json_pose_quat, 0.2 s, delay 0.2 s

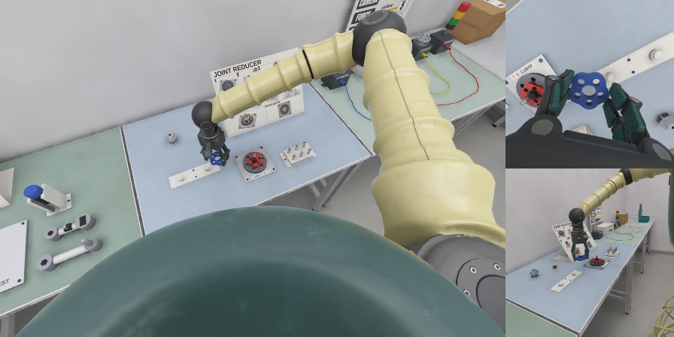R 629 25 114, 0 0 -100, 54 84 0, 62. Base. Head -12 59. Camera 116 -15 860, 50 -10 -86, -21 -98 0
{"arm": {"position": [0.629, 0.025, 0.114], "rotation": [0.002, 0.280, 0.960, -0.002], "gripper": 0.062}, "base": [0.000, 0.000, 0.000], "head": [-0.207, 1.038]}

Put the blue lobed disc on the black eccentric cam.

{"arm": {"position": [0.632, -0.073, 0.117], "rotation": [-0.001, 0.225, 0.974, -0.004], "gripper": 0.054}}
